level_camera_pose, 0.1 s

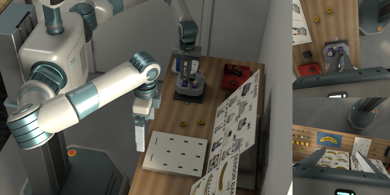R -13 1021 936, 0 100 0, 22 0 98, 128. L 166 1323 1552, 0 100 0, -97 0 22, 18. Base. Camera 1435, -1 68 73, 100 1 0
R497755484500600500522500598128 L541831638500600500403500522018 B500500500

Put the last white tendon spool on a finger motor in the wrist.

L541831638500600500403500522000
